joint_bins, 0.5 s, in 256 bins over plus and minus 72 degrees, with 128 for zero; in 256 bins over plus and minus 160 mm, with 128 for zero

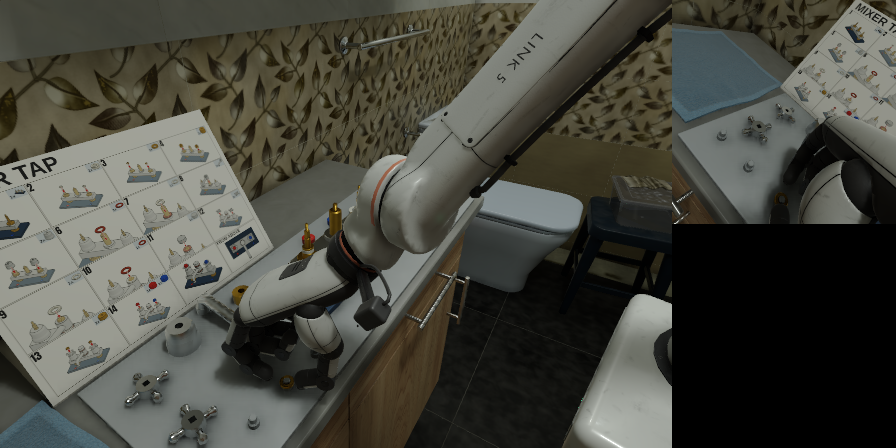R joints -35 13 132 140 4 -135, 473 330 18, -5 10 -99, 87 49 1, 14, tips 24 42 155, 24 92 157, 9 61 105, -14 57 94, -30 56 85. Torso joints 519. Base. Camera 192 515 453, 60 -61 -52, -72 -69 -2

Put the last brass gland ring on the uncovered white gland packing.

128 129 128 137 129 118 9 128 130 128 129 123 128 128 128 128 128 128 128 128 128 128 128 128 128 128
